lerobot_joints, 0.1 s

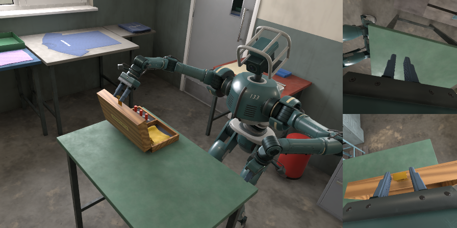R joints 105 55 -86 75 -99 70 -160, 643 -389 279, 64 1 -77, 1 -100 0, 44. L joints 117 66 -112 104 -69 83 -54, 434 300 151, 0 -21 -98, 100 2 -1, 20. Torso joints 318. Base. Camera 1329 676 988, -60 -60 -53, -74 66 10
{"right_j1.pos": 105.1, "right_j2.pos": 55.3, "right_j3.pos": -86.2, "right_j4.pos": 75.1, "right_j5.pos": -99.2, "right_j6.pos": 70.3, "right_j7.pos": -159.5, "right_grip.pos": 40, "left_j1.pos": 116.9, "left_j2.pos": 66.0, "left_j3.pos": -112.2, "left_j4.pos": 104.2, "left_j5.pos": -69.1, "left_j6.pos": 83.1, "left_j7.pos": -53.5, "left_grip.pos": 18, "t1.pos": 318.3, "forward.pos": 0.0, "left.pos": 0.0, "turn_left.pos": 0.0}

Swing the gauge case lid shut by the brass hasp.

{"right_j1.pos": 105.1, "right_j2.pos": 55.3, "right_j3.pos": -86.2, "right_j4.pos": 75.1, "right_j5.pos": -99.3, "right_j6.pos": 70.2, "right_j7.pos": -159.5, "right_grip.pos": 35, "left_j1.pos": 116.9, "left_j2.pos": 66.0, "left_j3.pos": -112.2, "left_j4.pos": 104.2, "left_j5.pos": -69.1, "left_j6.pos": 83.1, "left_j7.pos": -53.6, "left_grip.pos": 18, "t1.pos": 318.3, "forward.pos": 0.0, "left.pos": 0.1, "turn_left.pos": 0.0}
